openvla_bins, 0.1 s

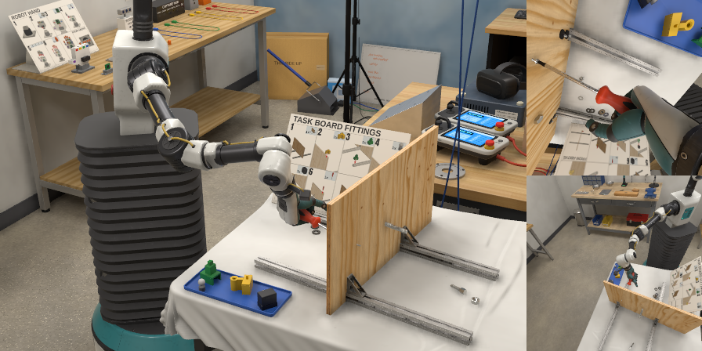R 137 98 1956, 71 7 71, -35 90 26, 0, tips 53 18 120, 18 27 94, 6 35 69, -10 35 63, -22 37 53. Base. Camera 1853, -3 -90 -44

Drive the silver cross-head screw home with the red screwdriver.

129 126 127 136 134 123 1 128 128 128 128 128 128 128 128 128 128 127 127 128 128 130 128 128 128
